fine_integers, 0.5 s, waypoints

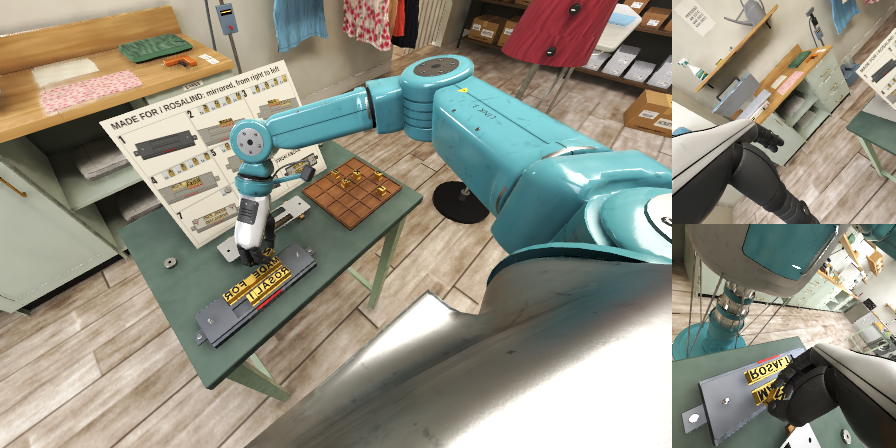R 431 -106 67, 6 -8 -99, -55 83 -10, 14, tips 15 33 124, 23 62 125, 6 61 125. L 504 352 420, 0 0 -100, -100 0 0, 96, tips 15 12 123, 21 -106 124, 4 -106 125. Base. Head -38 52. Camera 120 -46 518, 49 -38 -79, -61 -79 0
43106,-10622,6737,-8906,29765,-1487,1375,1504,3269,12416,2310,6170,12532,587,6119,12490,50412,35235,41961,22217,-22207,-10,9600,1523,1199,12310,2117,-10566,12424,412,-10620,12530,0,0,0,-6602,9061

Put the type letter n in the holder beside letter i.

38645,-3750,6744,-19942,23139,-1519,0,1625,4204,12139,2284,5808,12411,570,5661,12319,50391,35213,41982,22220,-22200,0,9600,1523,1199,12310,2117,-10566,12424,412,-10620,12530,0,-32,-3,-6581,9054
